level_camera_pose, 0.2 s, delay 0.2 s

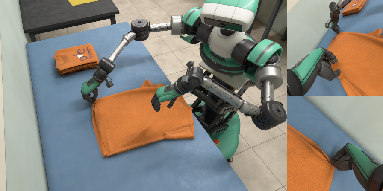R -267 929 825, -1 100 1, -93 0 -38, 0, tips 14 41 125, 21 49 125, 3 48 126, -12 47 122, -28 49 109. L 84 800 688, -1 100 0, 99 1 -16, 27, tips 15 -26 124, 21 -68 126, 4 -68 125, -13 -68 121, -27 -71 110. Base. Camera 1753, 0 73 68, 100 0 0
R433732456499600501407500462000t500500500i500500500m500500500r500500500l500500500 L521700422499600500599501484027t500500500i500500500m500500500r500500500l500500500 B500500500

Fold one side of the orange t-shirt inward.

R433733462500600501405500468000t507543474i497477488m503488492 Li500500499m500501500 B498470535
